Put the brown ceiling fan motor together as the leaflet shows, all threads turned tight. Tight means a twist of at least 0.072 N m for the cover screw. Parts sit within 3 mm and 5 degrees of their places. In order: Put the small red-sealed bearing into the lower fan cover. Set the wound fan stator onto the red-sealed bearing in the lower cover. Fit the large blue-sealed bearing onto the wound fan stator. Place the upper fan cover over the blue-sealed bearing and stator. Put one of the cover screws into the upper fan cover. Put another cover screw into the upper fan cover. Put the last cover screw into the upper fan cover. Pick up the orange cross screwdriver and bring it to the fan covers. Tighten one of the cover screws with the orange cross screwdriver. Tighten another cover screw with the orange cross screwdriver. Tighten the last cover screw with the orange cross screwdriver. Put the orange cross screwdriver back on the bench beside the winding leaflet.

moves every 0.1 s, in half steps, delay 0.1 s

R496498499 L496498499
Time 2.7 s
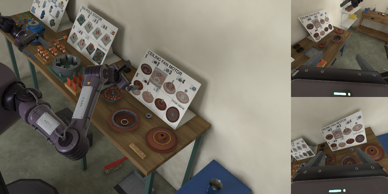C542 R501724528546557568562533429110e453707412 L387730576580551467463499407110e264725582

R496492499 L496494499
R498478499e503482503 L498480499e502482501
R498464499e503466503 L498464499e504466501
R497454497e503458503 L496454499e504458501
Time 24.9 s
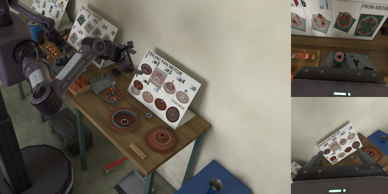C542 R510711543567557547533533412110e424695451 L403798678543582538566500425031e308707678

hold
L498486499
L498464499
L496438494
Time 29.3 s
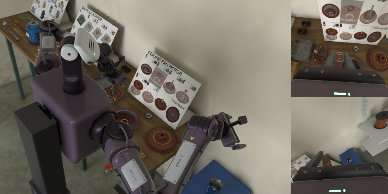C542 R607712439566557548534533412110e521695348 L496766565543582539567500426031e399696572

B500471500
B500476500
B500481500
B500486500
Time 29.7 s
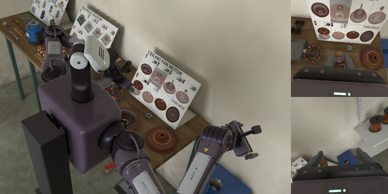C542 R615711429567557548534533412110e530695338 L504766555543582539567500426031e408696562

B500492500
hold
hold
hold
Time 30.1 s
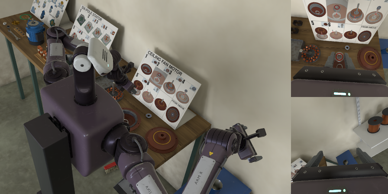C542 R617711427567557548534533412110e533695335 L506766553543582539567500426031e410696559

hold
hold
hold
hold
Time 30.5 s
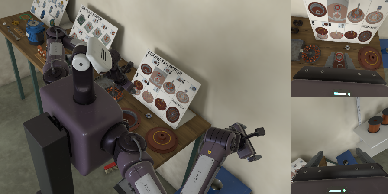C542 R617711428567557548534533412110e533695335 L505766554543582539567500426031e411696560

hold
hold
L495490496
L493490491500502500500
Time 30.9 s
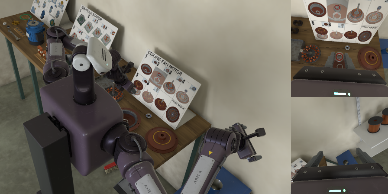C542 R617711428567557548534533412110e533695335 L505765554543582539567500426031e411696560

L490530481500504500500
L485576471500506500500
L483598469501508498500
L483600469501508498500
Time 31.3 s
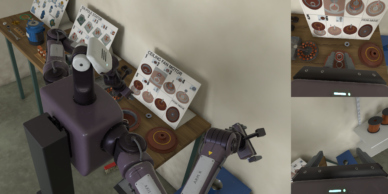C542 R617711427567557548534533412110e533695335 L504776549544582537564501423031e410699560

L482598468498506499500e492536497
L483592471498506499500e498530495
L487574476501506498500
L489552483501504498500
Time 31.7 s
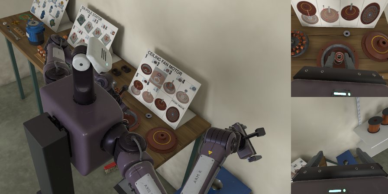C542 R617711428567557548534533412110e533695335 L500797542545582535560500420031e409707559

L493526491
hold
hold
hold
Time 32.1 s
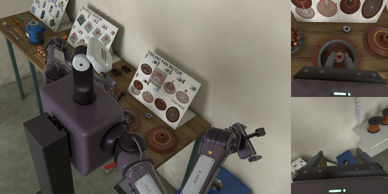C542 R617711427567557548534533412110e533695335 L500802541546582534559500420031e408710559

hold
hold
hold
L496500501
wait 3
L496516501500502500500
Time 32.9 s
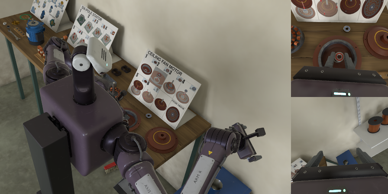C542 R617711428567557548534533412110e533695335 L499802541546582534559500420031e408710559

L494534504
L494540504
L495536502
L497526501
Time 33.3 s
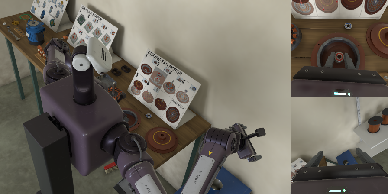C542 R617711427567557548534533412110e533695335 L499808541546582534559500419031e409712559

L498516499
L496508499
L496502499
hold
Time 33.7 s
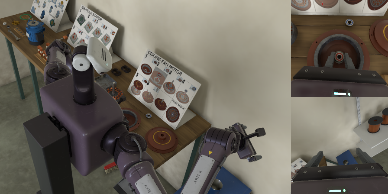C542 R617711427567557548534533412110e533695335 L499812542547582534559500419031e410714559

hold
L498500499500500500511
hold
hold
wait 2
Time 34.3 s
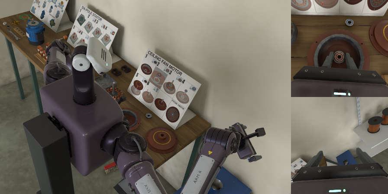C542 R617711427567557548534533412110e533695335 L499812541547582534559500419042e410714559

hold
L497488501
L497464501
L495438507500498500503
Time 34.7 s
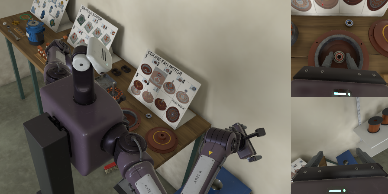C542 R617711428567557548534533412110e533695335 L499810542547582534559500419042e410713559

L490420518500494500500e473464497
L484412533500488500500
L482410545500482500500
L480410552500478500500
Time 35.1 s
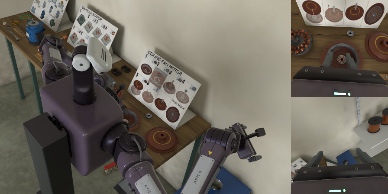C542 R617711427567557548534533412110e533695335 L497793547545582537564500423042e403707558

L478410558500478500500
L472422567502478501500
L465444581502478501500
L463470593500478500500
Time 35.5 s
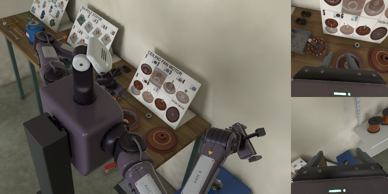C542 R617711427567557548534533412110e533695335 L492775560538581544575500434045e397701555

L461494599500478500500
L462514597500480500500
L464528591501480498500
L468530578503482499500
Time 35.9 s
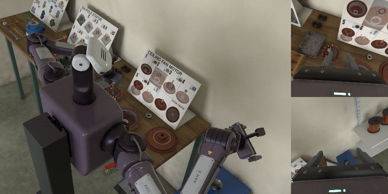C542 R617711428567557548534533412110e533695335 L484775582531581549585500447045e389702552

L474524557502488501500
L484516533500492500500
L492506512
hold
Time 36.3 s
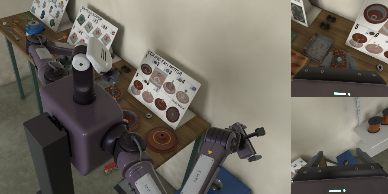C542 R617711428567557548534533412110e533695335 L479780593526581552589500455045e388703551

hold
hold
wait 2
L501498498
hold
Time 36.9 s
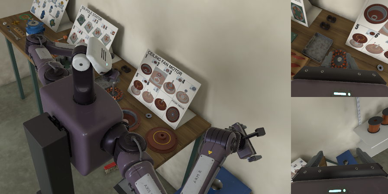C542 R617711428567557548534533412110e533695335 L479780593526581552589500455045e388703551

hold
hold
L499520497
L499542496
L498550495502502501500e514500507
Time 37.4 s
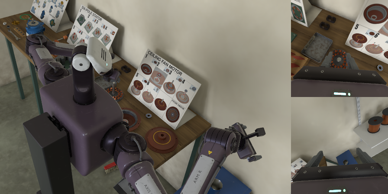C542 R617711428567557548534533412110e533695335 L480782593527581552589500455045e389703551

L499546497e514500507
L498540499
L497536497
L499520497
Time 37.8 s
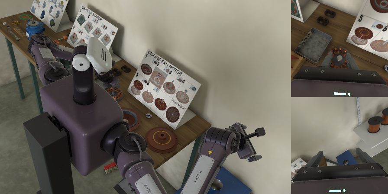C542 R617711428567557548534533412110e533695335 L480793593526581553589500454045e391704553

hold
hold
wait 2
L498498499500500500461
hold
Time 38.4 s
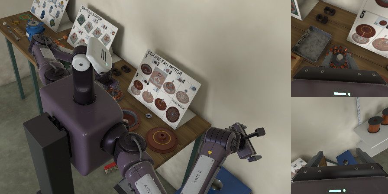C542 R617711428567557548534533412110e533695335 L480795592527581553589501454045e392704553

hold
hold
hold
hold
hold
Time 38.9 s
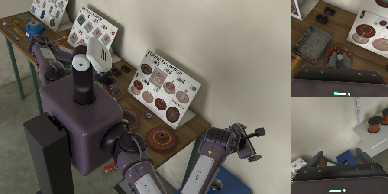C542 R617711428567557548534533412110e533695335 L480795592527581553589501454015e392704553

hold
L498496499
L498480499
L500460494
L512444470501506498500
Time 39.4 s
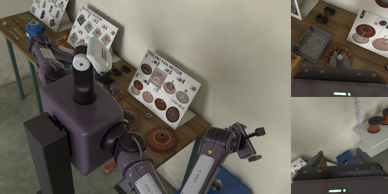C542 R617711428567557548534533412110e533695335 L479794592526581552589500454015e391704553

L525444441501516498500
L530450419503520499500
L535462413503522499500
L538476409501524498500
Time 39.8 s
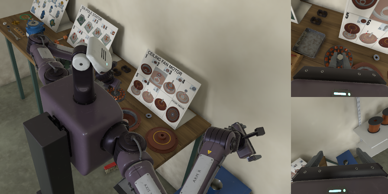C542 R617711428567557548534533412110e533695335 L484784579532581549583501444015e390703552

L538486409501524498500
L536492411501522498500
L534496410500522500500e544496520
L531498411500522500500
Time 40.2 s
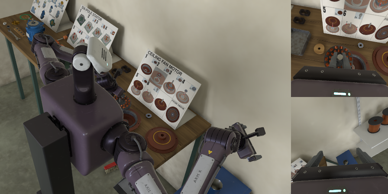C542 R617711428567557548534533412110e533695335 L493783560541581542572500431015e394703554

L528498419501520498500
L521500435501516498500
L513498456500512500500
L505496479
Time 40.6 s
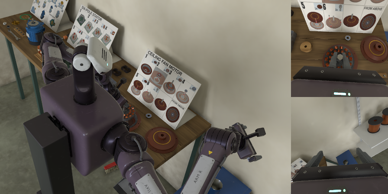C542 R617711428567557548534533412110e533695335 L499784544546581536562500421015e404704558

L498494493
hold
hold
hold
hold
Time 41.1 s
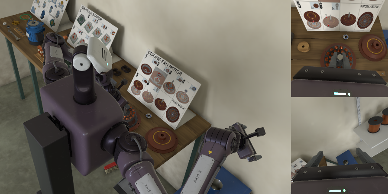C542 R617711428567557548534533412110e533695335 L500785543546581535560500420015e406704559

L497516497
L497538497501500498500
L494540498
L494530500
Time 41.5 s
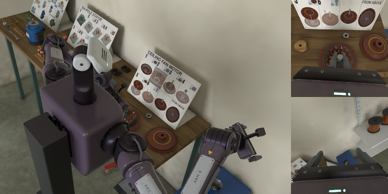C542 R617711428567557548534533412110e533695335 L500791542547581536561500420015e406706558

L494524498e506502502
L495520496
L497506497
hold
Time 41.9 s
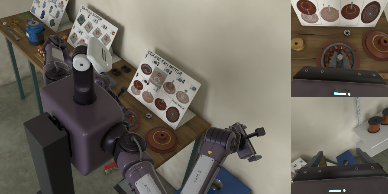C542 R617711428567557548534533412110e533695335 L500797543547581536561500420015e407708559

hold
L496502499500500500525
hold
hold
hold
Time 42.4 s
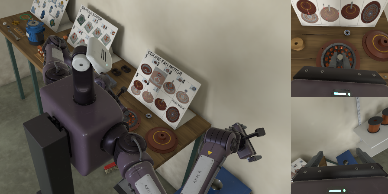C542 R617711427567557548534533412110e533695335 L500797542547581536560500420015e407708559

hold
hold
hold
hold
L498494499
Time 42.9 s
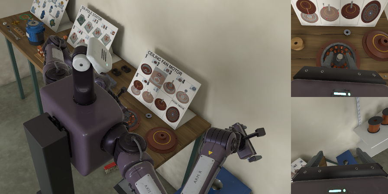C542 R617711427567557548534533412110e533695335 L500797542547581536560500420040e407708559

L498478499
L502460501
L513450507497500501500
L529456514496502505516
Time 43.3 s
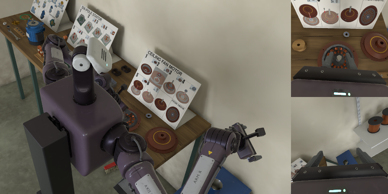C542 R617711428567557548534533412110e533695335 L500791543547581535560500420040e406707559

L551488524495504507500
L570522531495504509500
L575538533492504510500
L575538533492504510500e585504506
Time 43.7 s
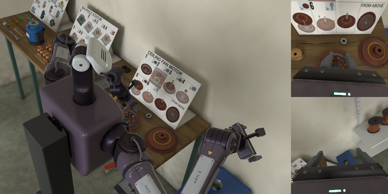C542 R617711427567557548534533412110e533695335 L513791548543585531558500419045e418705561

L570536531495504509500
L564532529495504507500
L550524522496504505500
L535516514497504503500
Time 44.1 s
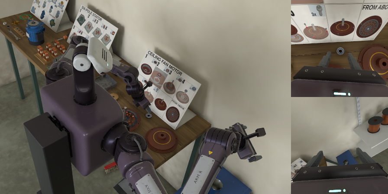C542 R617711427567557548534533412110e533695335 L529799555538589525556500417056e436707561

L516508508497502501500
hold
hold
hold
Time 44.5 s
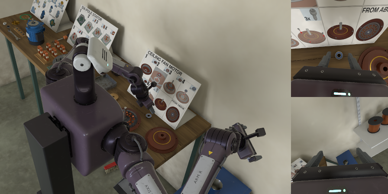C542 R617711427567557548534533412110e533695335 L533801556537590524555500416056e441708560

hold
L497498501
L497498503
hold
L496498501
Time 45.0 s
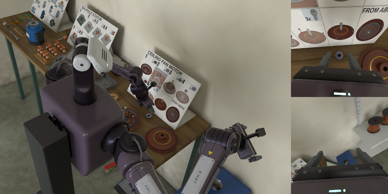C542 R617711427567557548534533412110e533695335 L533801557537590524555500416056e440708560

hold
hold
L498518499
L499536497
L497546497
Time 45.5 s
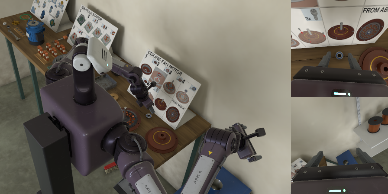C542 R617711427567557548534533412110e533695335 L533802557537590524555500416056e441709560

L498544499
L498540499
L498532499
L496516499
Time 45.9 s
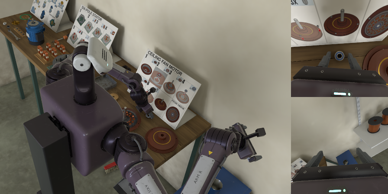C542 R617711427567557548534533412110e533695335 L533812556537590524555500416056e443714559

hold
hold
L497498501
L497500501500500500466
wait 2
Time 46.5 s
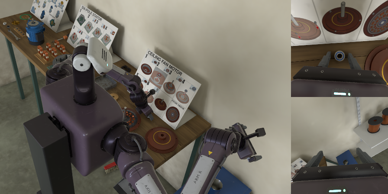C542 R617711427567557548534533412110e533695335 L533815556537590524555500416056e443715558

hold
hold
hold
L498494499
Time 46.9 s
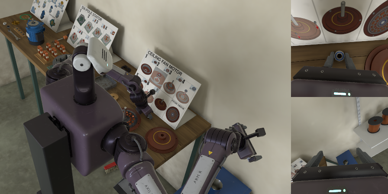C542 R617711427567557548534533412110e533695335 L533815556537590524555500416034e443715558

L496474499
L492452497
L476434490500498500500e478466509
L460420482e464458511
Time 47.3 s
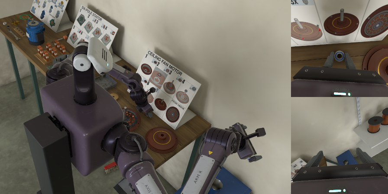C542 R617711428567557548534533412110e533695335 L532810556537590524555500416034e441713559

L450414478500496500500e456460510
L445414475e456462506
L438424470499496502500
L431436467499496502500
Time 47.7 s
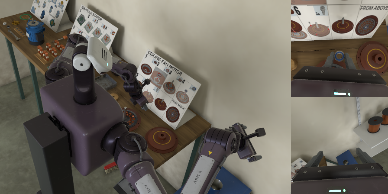C542 R617711427567557548534533412110e533695335 L522791551537590525556500417034e431704561

L422454462500496500500
L413470459500496500500
L409484458
L413494457499496502500
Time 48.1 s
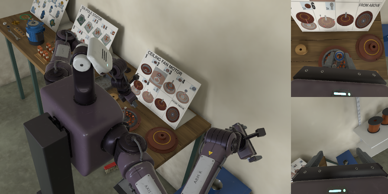C542 R617711427567557548534533412110e533695335 L506780543536590526559500419034e418700561

L432498465
L453500477
L474502489
hold
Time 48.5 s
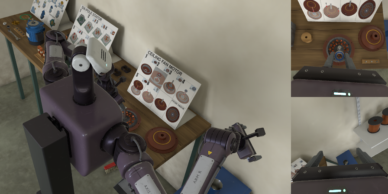C542 R617711427567557548534533412110e533695335 L491779536535590527560500420034e408701559

hold
hold
L511500510e511490504
L526502522e520490505
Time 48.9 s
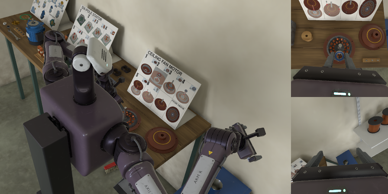C542 R617711428567557548534533412110e533695335 L490780536535590527560500420034e407701559

L535508527
L534512525
L518514515
L502514505
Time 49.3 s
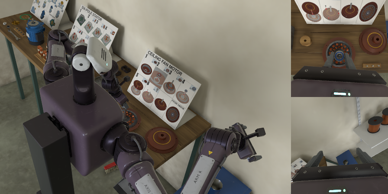C542 R617711428567557548534533412110e533694335 L497782541534590526560500420034e412700560

L496514499
L496512499
L496508499
hold
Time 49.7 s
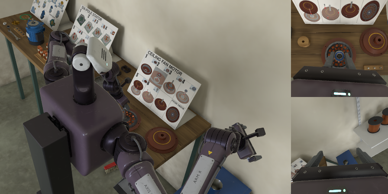C542 R617711427567557548534533412110e533694335 L498785541535590527560500420034e413702560

hold
hold
L498516499
L498536499
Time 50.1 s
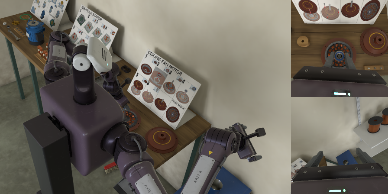C542 R617711428567557548534533412110e533694335 L498785541535590526560500420034e413702560

L496554501
L496562501
L498552499
L498538499
